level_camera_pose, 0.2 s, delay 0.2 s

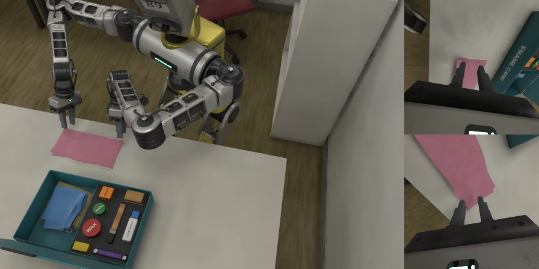R -514 1060 787, -12 92 -38, -49 -39 -78, 28. L -302 1049 736, -9 90 -42, -13 -43 -90, 28. Base. Camera 1132, 0 82 57, 100 0 0
R371765447488592462451461422028 L425762434491590458487457410028 B500500500

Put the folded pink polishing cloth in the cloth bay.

R374763442491595470428473436028 L436757424493594467495467406028
